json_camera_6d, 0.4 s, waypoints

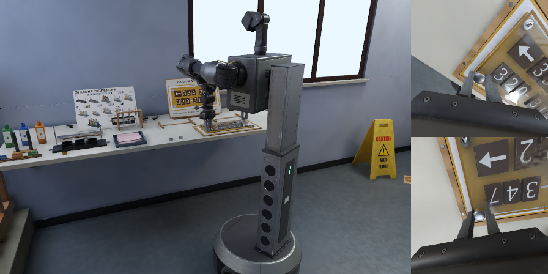R 294 -144 2186, 1 94 34, -91 15 -39, 25. L 15 -57 1952, 0 94 34, 66 -26 70, 25. Base. Camera 646, -1 -94 -34
{"right": {"position": [0.294, -0.144, 2.186], "rotation": [0.420, 0.305, -0.855, -0.907, 0.147, -0.394], "gripper": 0.025}, "left": {"position": [0.015, -0.057, 1.952], "rotation": [-0.750, -0.223, 0.623, 0.662, -0.258, 0.704], "gripper": 0.025}, "base": [0.000, 0.000, 0.000]}

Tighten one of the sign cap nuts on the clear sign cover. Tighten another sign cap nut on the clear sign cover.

{"right": {"position": [0.293, -0.143, 2.186], "rotation": [0.678, 0.245, -0.693, -0.735, 0.232, -0.637], "gripper": 0.040}, "left": {"position": [0.016, -0.057, 1.952], "rotation": [-0.918, -0.131, 0.374, 0.396, -0.315, 0.863], "gripper": 0.036}, "base": [0.000, 0.000, 0.000]}
